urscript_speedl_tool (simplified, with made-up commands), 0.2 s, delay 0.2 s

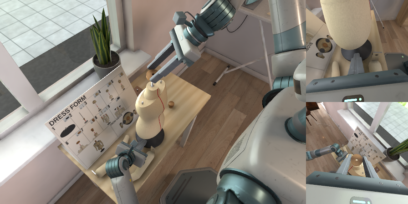R 18 485 467, -62 78 -9, -16 -1 99, 46. L -13 919 412, 36 65 67, 88 0 -47, 0. Base. Camera 948, 3 81 58, 100 -4 0

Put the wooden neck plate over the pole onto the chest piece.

right: speedl(in_tool([-0.005, 0.001, -0.003, -0.03, 0.00, 0.02]), a=5)
right: rq_move(183)
left: speedl(in_tool([0.001, 0.000, 0.002, 0.00, 0.00, 0.00]), a=5)
left: rq_move(255)
set_base([0.000, 0.000, 0.00])
